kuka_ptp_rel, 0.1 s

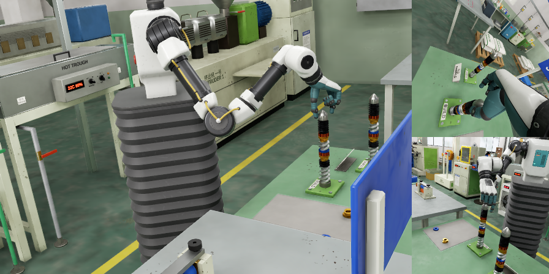R joints 22 24 111 39 -95 -11, 502 -287 266, 0 0 -100, 90 44 0, 34, tips 16 12 124, 15 79 125, 6 44 74, -10 40 66, -21 39 59. Torso joints 410. Base. Camera 38 -1714 728, 4 94 -33, 99 -8 -11

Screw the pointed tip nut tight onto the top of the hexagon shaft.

PTP_REL {A1 0.33, A2 -0.66, A3 -0.29, A4 -0.59, A5 -0.23, A6 -0.27}
GRIP(19.7)
